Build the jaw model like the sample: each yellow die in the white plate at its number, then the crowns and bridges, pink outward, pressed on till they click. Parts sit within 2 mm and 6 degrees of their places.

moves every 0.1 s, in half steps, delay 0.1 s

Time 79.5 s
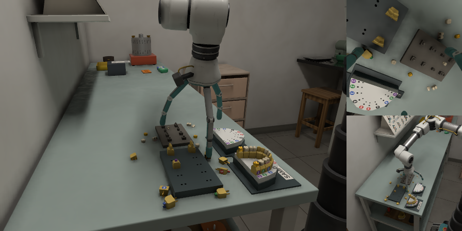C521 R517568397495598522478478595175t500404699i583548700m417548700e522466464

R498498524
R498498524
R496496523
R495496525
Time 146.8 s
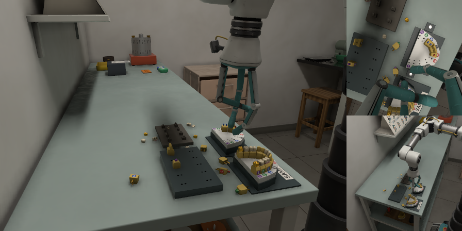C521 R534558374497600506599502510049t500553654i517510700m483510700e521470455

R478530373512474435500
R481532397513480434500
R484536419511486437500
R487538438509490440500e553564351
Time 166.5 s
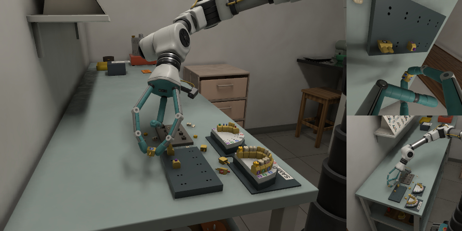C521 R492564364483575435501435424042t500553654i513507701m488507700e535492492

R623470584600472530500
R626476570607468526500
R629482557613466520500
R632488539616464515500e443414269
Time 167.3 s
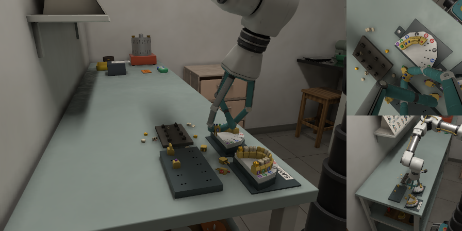C521 R529561386472592527538536415042t500553654i513507701m488507700e521460448

R564512493555484497500
R540510495533490498500
hold
hold
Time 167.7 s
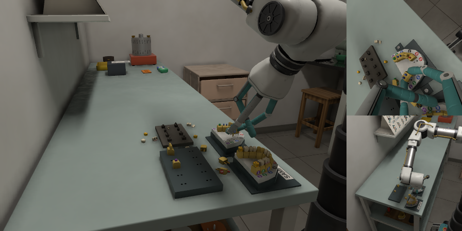C521 R538562386470581550545558432042t500553654i513507701m488507700e523463422

R504500500503500499500
hold
hold
R504504498
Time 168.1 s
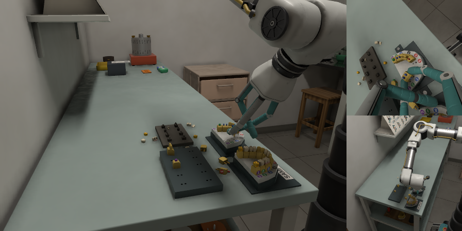C521 R539562387470581551545559433042t500553654i513507701m488507700e524464420

R504510498503500499500
R504512498
R501512498
R501510498
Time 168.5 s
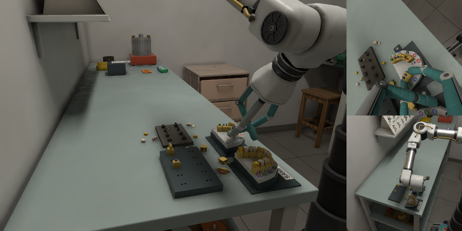C521 R539564387470580552546559434042t500553654i513507701m488507700e524465420

R501510498
R501508498
hold
R503502499
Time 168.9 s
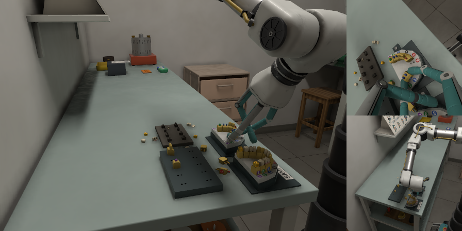C521 R539565387470580552546560434042t500553654i513507701m488507700e524466419

hold
R504500498
hold
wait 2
Ri503502500m497502500
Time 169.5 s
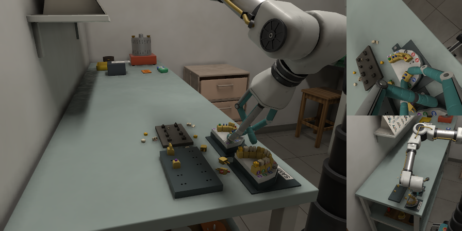C521 R539566387470580552546560434042t500553654i513507701m488507700e524466419

Ri502501499
Ri502501499m498501499
Ri503502500m497502500
Rm498501500
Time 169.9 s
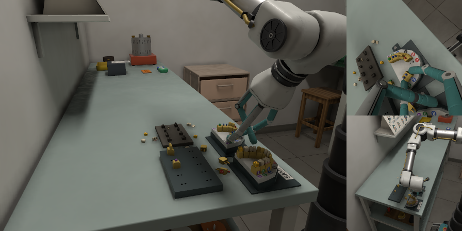C521 R539566387470580552546560434046t500553654i515508700m485509700e524467419

Ri502501500
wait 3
R503494499
R503488499
R501482498
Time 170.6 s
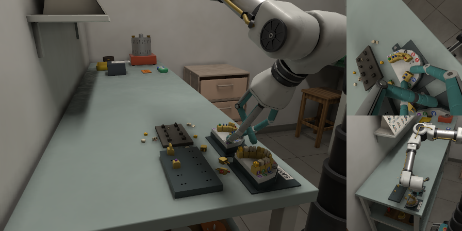C521 R539566387470580552546560434049t500553654i517510700m483510700e524466419

R501476498
R501470498
R498466499497502501500
R478466499485508503500
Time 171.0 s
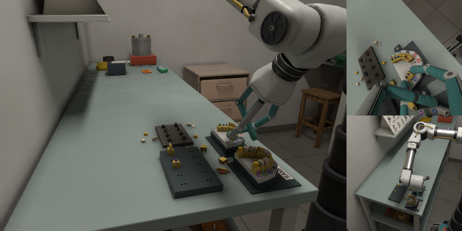C521 R539563387470580552546559434049t500553654i517510700m483510700e524465420

R453468498466514504500
R421474501443522507500
R401480504424530508500
R398488506412538505500e495540743
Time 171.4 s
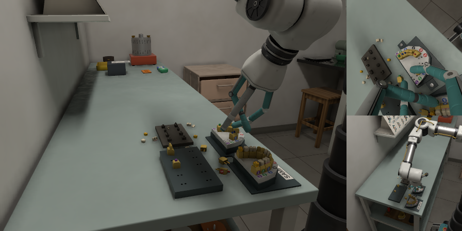C521 R533559386472586542541550424049t500553654i517510700m483510700e522460430

R405494508405542501500e520606767
R424502516402546495500e556662781
R446510527398548490500e599676771
R474520538398550485500e640666759
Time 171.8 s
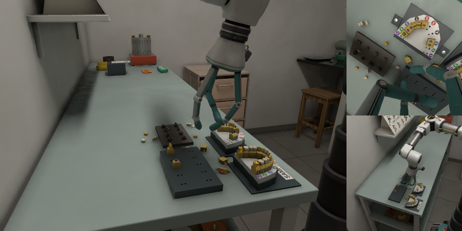C521 R519559384477597502522508403049t500553654i517510700m483510700e523471468

R500530544399548479500e668632738
R521540544410542476500
R531548538422534476500
R528550528442524481500
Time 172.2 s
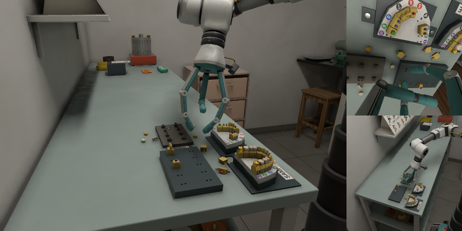C521 R517563386482589457495456410049t500553654i517510700m483510700e544494504

R521548516461516487500
R512536507
hold
R505510499496502500500
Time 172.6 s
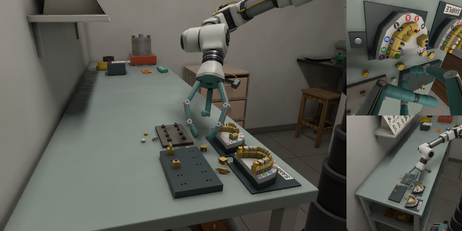C521 R521569389483577438482436426049t500553654i517510700m483510700e558499517

hold
hold
hold
Ri498499500m501499500
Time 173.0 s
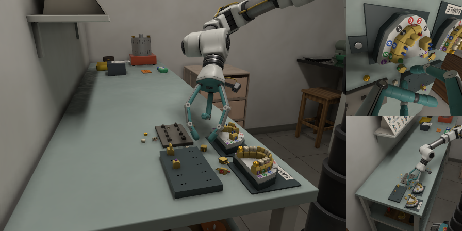C521 R521571389483575437481434427049t500553654i517510700m483510700e560500518

hold
hold
Rm501500500
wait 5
R505510496
R506522494
R506528494
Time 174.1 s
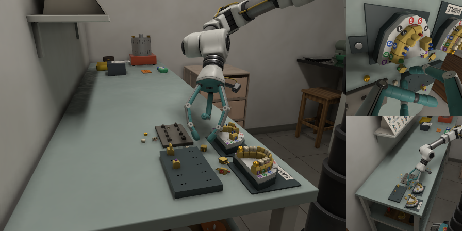C521 R521571389483575437481434427047t500553654i515509700m485509700e560500518

R503528495500502500500
R503520495
R502516497
hold
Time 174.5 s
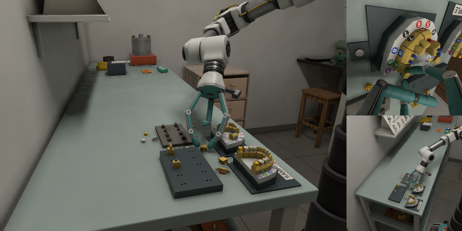C521 R521576388483575437480434427047t500553654i515509700m485509700e560502517

hold
hold
R504500498
hold
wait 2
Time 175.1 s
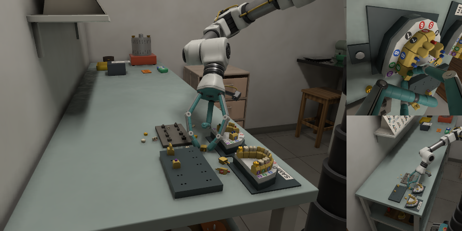C521 R521577388482575437480434427047t500553654i515509700m485509700e560503517

Ri497498500m503498500
hold
Ri497498500
Ri497498500m503498500
Ri496498500m503499501
hold
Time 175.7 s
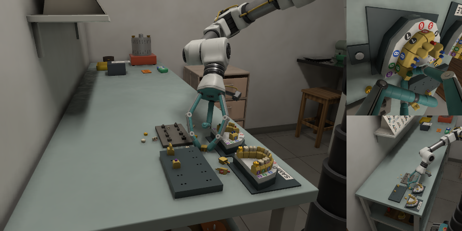C521 R522577388482575437480434427043t500553654i514508700m487507700e560503517

Ri495497499m504498500
Ri494497498m506497498
Ri494497498
Rm506497498
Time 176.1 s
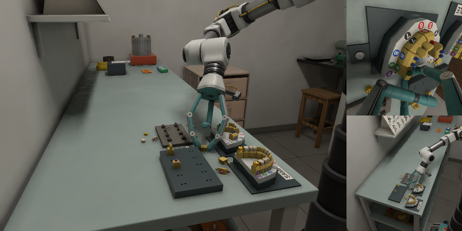C521 R522577388482575436480434428042t500553654i513507701m487507701e560503517

Ri494497498
Ri495498499m504498499
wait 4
R503498499
R501496498
R501492498
R501488498
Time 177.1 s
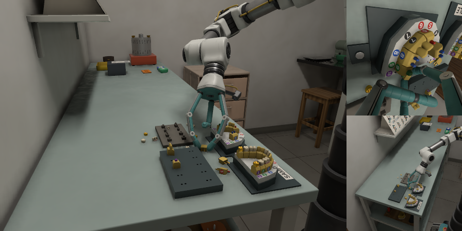C521 R522577388482575437480434427042t500553654i513507701m487507701e560503517

R504482498
R504478498i496499499e497484505
R504472498
R504468498m504499499
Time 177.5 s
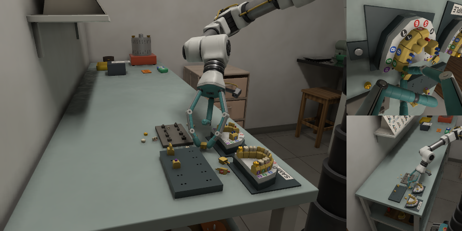C521 R521574388482575437480434427042t500553654i513506701m487506701e560502517

R504474498
hold
hold
hold
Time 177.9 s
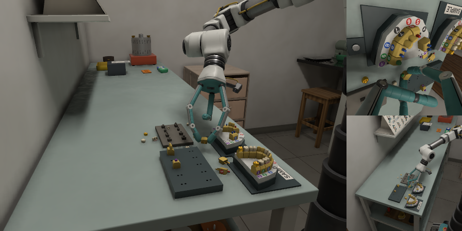C521 R522571388482575437480434427042t500553654i513506701m487506701e559500517

R501496498
hold
R501494498502498501500
R504486498504490505500
R505474496509478512500
R506468494518460522500
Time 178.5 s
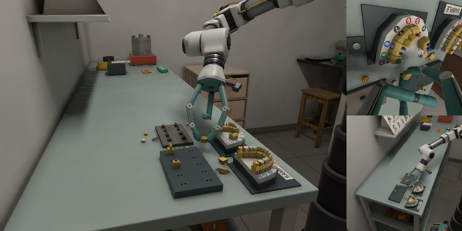C521 R521570388483576437481435427042t500553654i513506701m487506701e559499517

R507466492524444530500
R508468491531424538500
R509470489534406545500e451470465
R509474489534394545500
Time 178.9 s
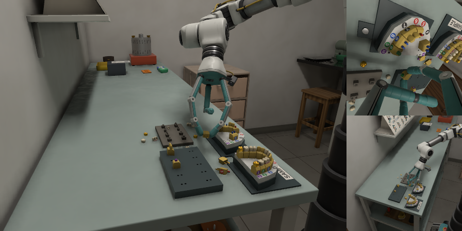C521 R522566388488580441509442419042t500553654i513506701m487506701e555497515

R509476489533386544500
R510480490530382540500
R508482491527380538500
R509482489521378535500
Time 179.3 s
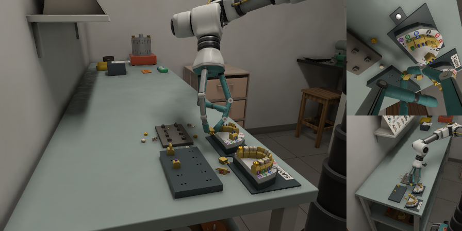C521 R524563387498588452565465433042t500553654i513506701m487506701e546493507

R509484489519376531500e450476442
R509486489515374527500
R509488489512372523500
R510490490508372518500
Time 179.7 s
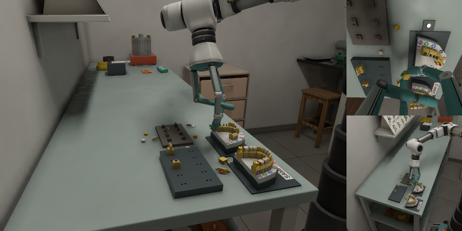C521 R526561387510593465597484484042t500553654i513506701m487506701e538490498

R510490490504372514500
R509492489500372509500
R509492489496372502500
R509494489492370498500
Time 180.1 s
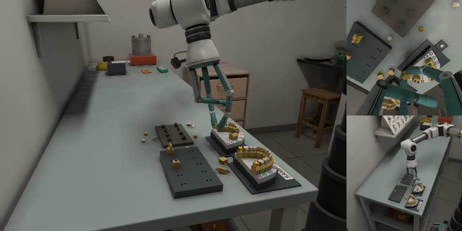C521 R528560386521595479587492549042t500553654i513506701m487506701e532488488

R510494487488370493500
R510496487483372490500
R509496489480374486500
R509498489476374482500
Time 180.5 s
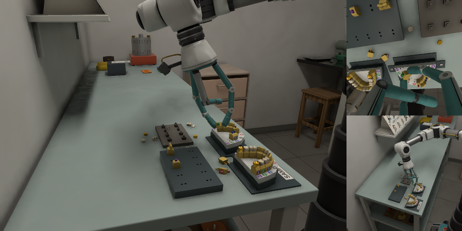C521 R529560386533594493537494593042t500553654i513506701m487506701e527489477

R509498489473376478500
R509498489469378473500
R510498490465380469500
R510500490463382465500e488496429
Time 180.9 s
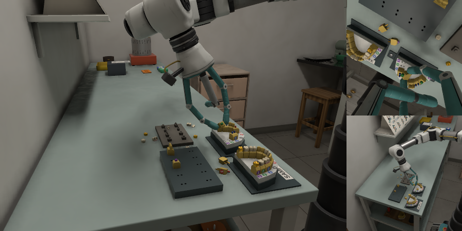C521 R531559385544590506472507596042t500553654i513506701m487506701e525491466

R511502488459384458500e485478425
R510502490457386455500e485466422
R509504489453390453500e486458420
R509506489449394448500e491466419
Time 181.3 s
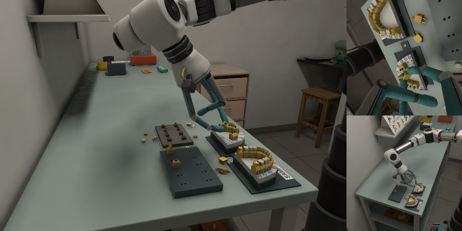C521 R533559385554582519427534559042t500553654i513506701m487506701e523489454

R508506491448398445500e495470419
R508506491452410447500e499480421
R507506492456424452500e502494432
R506506494464442461500
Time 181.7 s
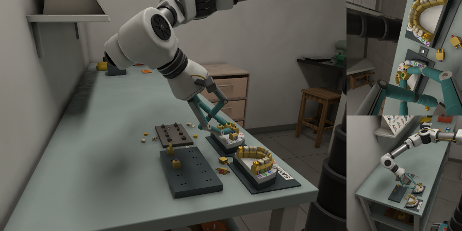C521 R535560384562572531424564503042t500553654i513506701m487506701e522484442

R506508497473458471500
R506506497483474481500
R505504499490486490500
R504500498
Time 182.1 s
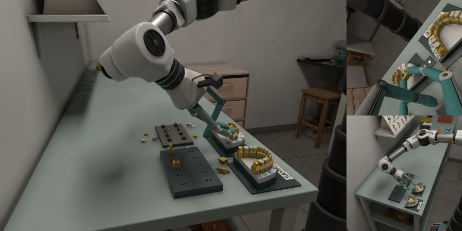C521 R535561384566566537439575473042t500553654i513506701m487506701e522485435

hold
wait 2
R501500498
R498502499
R498508499
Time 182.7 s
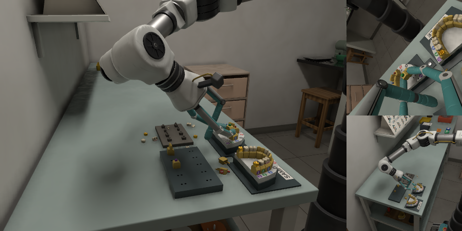C521 R536561384566565537442576470042t500553654i513506701m487506701e522486435

R501512498
R503514499
R504514500
R504512500
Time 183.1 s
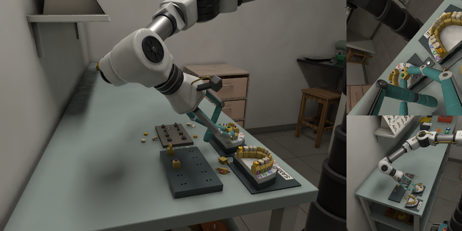C521 R535563384566565537442576470042t500553654i513506701m487506701e523487434

R504510500
R503510499
R503510499
hold
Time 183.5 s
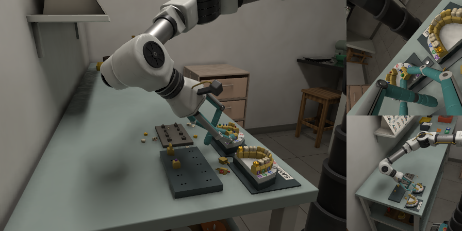C521 R535565384566565537442576470042t500553654i513506701m487506701e523488434

hold
hold
hold
Ri503502500m497502500
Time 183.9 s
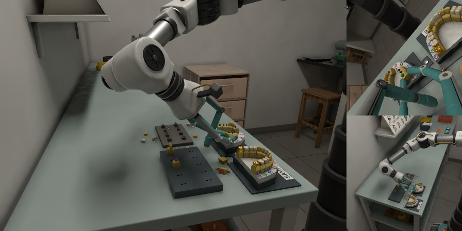C521 R535566384566565537442576470042t500553654i513506701m487506701e523489434

hold
hold
hold
Ri500501499m500501499
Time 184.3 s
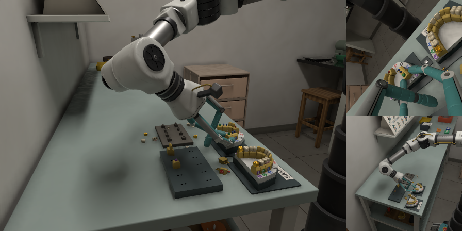C521 R535566384566565537442576470046t500553654i515508700m485508700e523489434

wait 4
R504494498
R504488498
R504482498
R503476499
R503472499
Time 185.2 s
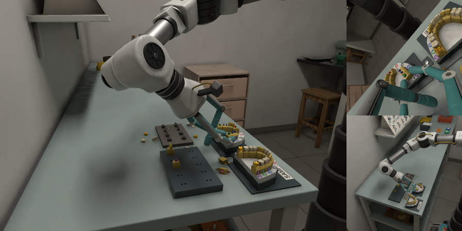C521 R536565384566565537442576470046t500553654i515508700m485508700e523488434

R501468498502500504500
R493468489512510516500
R482470478523524532500
R469474466536540550500
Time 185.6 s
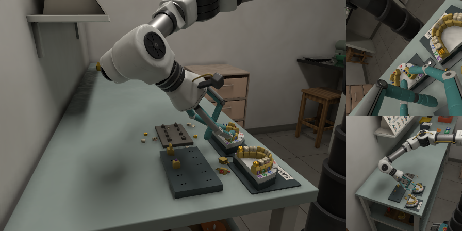C521 R535561384565566537440575472046t500553654i515508700m485508700e522485435

R460480457543554566500
R453484450546566577500
R450488446545574583500e503428463
R447492447539580585500e504428461
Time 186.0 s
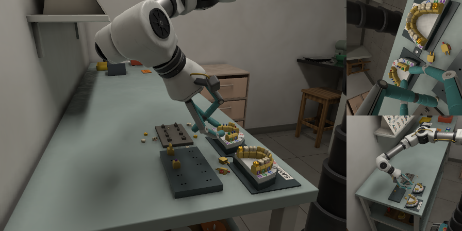C521 R529558378553576538417556503046t500553654i515508700m485508700e522477431

R447496447536584587500e507432456
R447498447528586588500
R448502445524588587500
R447506447516592585500
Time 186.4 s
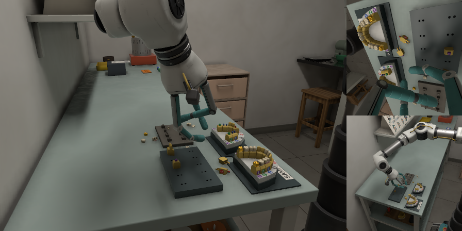C521 R519558370531588537413511548046t500553654i515508700m485508700e523467424

R448512445510592584500
R454516451505584576500
R460520457501572567500
R470524467498556552500
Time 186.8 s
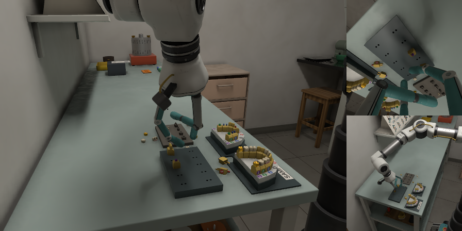C521 R509560362507593535448474581046t500553654i515508700m485508700e525460418

R479526476497540537500
R489522487497524521500
hold
hold
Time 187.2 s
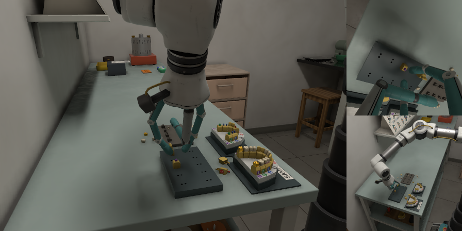C521 R504564358494594534478465591046t500553654i515508700m485508700e527459413

hold
R503498499499500502500
hold
hold
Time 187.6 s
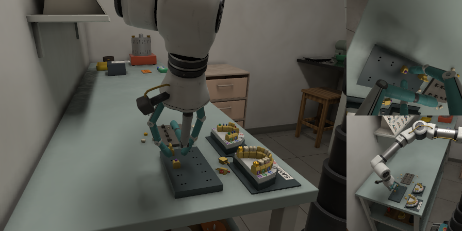C521 R504565358493594534480466592046t500553654i515508700m485508700e527460413

hold
Ri502502499m498502499
hold
Ri502501500m498501500
hold
